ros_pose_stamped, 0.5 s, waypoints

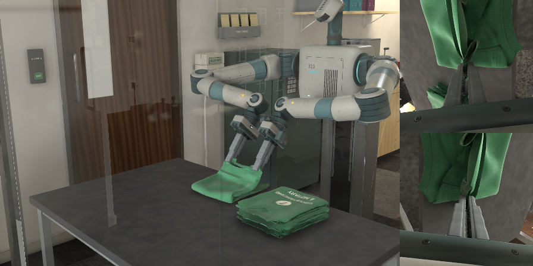R 629 -72 83, 62 0 -78, 78 0 62, 5. L 636 75 82, 62 0 -79, -79 0 -62, 6. Base. Camera 1861 1146 610, -64 -73 -23, -75 67 -2
right_pose: {position: {x: 0.6289, y: -0.0718, z: 0.0834}, orientation: {x: 0.669, y: 0.667, z: 0.232, w: 0.234}}
right_gripper: {position: 0.0046}
left_pose: {position: {x: 0.6363, y: 0.0751, z: 0.0824}, orientation: {x: -0.667, y: 0.670, z: -0.231, w: 0.229}}
left_gripper: {position: 0.0062}
base: {forward: 0.0000, left: 0.0000, turn_left: 0.000}

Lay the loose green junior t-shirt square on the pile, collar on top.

right_pose: {position: {x: 0.6208, y: -0.0716, z: 0.0826}, orientation: {x: 0.633, y: 0.631, z: 0.318, w: 0.318}}
right_gripper: {position: 0.0000}
left_pose: {position: {x: 0.6301, y: 0.0753, z: 0.0826}, orientation: {x: -0.632, y: 0.634, z: -0.316, w: 0.312}}
left_gripper: {position: 0.0063}
